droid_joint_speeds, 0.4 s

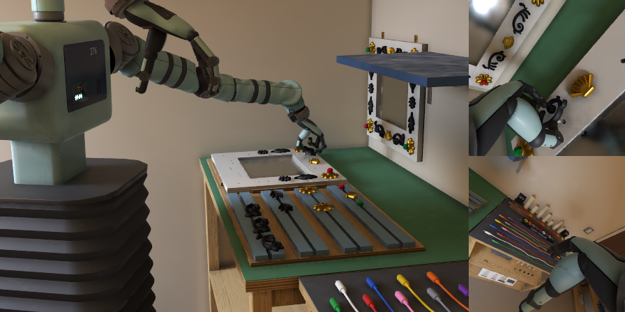R joints 30 122 -16 117 124 -64 46, 398 -394 394, 0 0 -100, 100 0 0, 81, tips 13 -10 103, 18 89 104, 3 90 105. L joints 40 55 -6 27 70 -64 0, 481 667 40, -20 2 -98, -92 -36 18, 16, tips 14 -19 91, 15 -58 92, 5 -37 55. Torso joints 343. Base. Camera 638 -1148 495, -21 95 -24, 98 21 -3

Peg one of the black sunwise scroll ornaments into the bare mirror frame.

[0.00, 0.00, 0.00, 0.00, 0.00, 0.00, 0.00, 0.00, 0.000, 0.000, 0.000, 0.000, 0.000, 0.000, 0.000, 0.000, 0.000, -0.06, 0.04, 0.02, 0.17, 0.02, -0.11, 0.13, 0.98, 0.000, 0.000, 0.000, 0.000, 0.000, 0.000, 0.000, -0.003, -0.004, 0.000, 0.000, 0.000, 0.000]
